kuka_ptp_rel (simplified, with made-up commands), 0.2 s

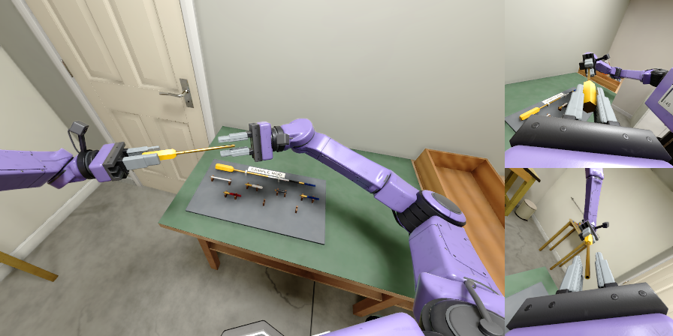R joints 61 47 121 96 136 56 -152, 530 -28 296, 1 100 0, 47 0 88, 26. L joints 137 21 1 93 103 -107 87, 532 143 296, 0 -100 0, -99 0 15, 22. Torso joints 773. Base. Head -12 47. Camera 128 -17 638, 67 -14 -73, -21 -98 0

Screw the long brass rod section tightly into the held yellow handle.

R: PTP_REL {A1 -1.67, A2 -0.79, A3 2.06, A4 -0.04, A5 -2.15, A6 0.57, A7 -10.82}
L: PTP_REL {A1 -0.20, A2 1.19, A3 0.99, A4 -0.09, A5 -1.63, A6 1.08, A7 25.58}
L: GRIP(0.4)
SET_torso({t1 0.9})
